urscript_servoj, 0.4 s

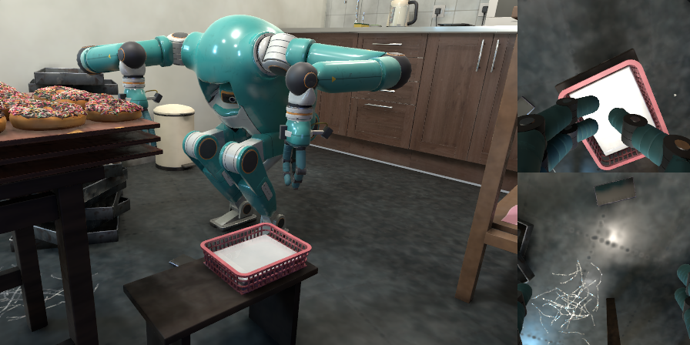R joints 124 41 -70 107 83 -96 3, 507 15 464, 0 0 -100, 0 100 0, 126, tips 0 -75 146, 12 74 147, -12 74 147. L joints -15 74 55 125 83 -87 -107, 367 494 435, 0 0 -100, 57 82 0, 8, tips 0 13 146, 12 -12 146, -12 -12 146. Torso joints 29. Camera 1041 1015 722, -69 -65 -30, -70 72 4
servoj([2.1576, 0.7201, -1.2140, 1.8761, 1.4408, -1.6760, 0.0483]) # right
rq_move(0) # right
set_thumb([0.000, -0.075, 0.146]) # right
set_index([0.012, 0.074, 0.147]) # right
set_middle([-0.012, 0.074, 0.147]) # right
servoj([-0.2592, 1.2931, 0.9636, 2.1732, 1.4448, -1.5143, -1.8608]) # left
rq_move(239) # left
set_thumb([0.000, 0.013, 0.146]) # left
set_index([0.012, -0.012, 0.146]) # left
set_middle([-0.012, -0.012, 0.146]) # left
set_torso([0.029])

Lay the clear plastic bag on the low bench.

servoj([-0.3383, 1.2929, 0.9230, 2.1852, 1.3209, -1.3285, -1.9340]) # left
rq_move(236) # left
set_thumb([0.000, 0.014, 0.146]) # left
set_index([0.012, -0.013, 0.147]) # left
set_middle([-0.012, -0.013, 0.147]) # left
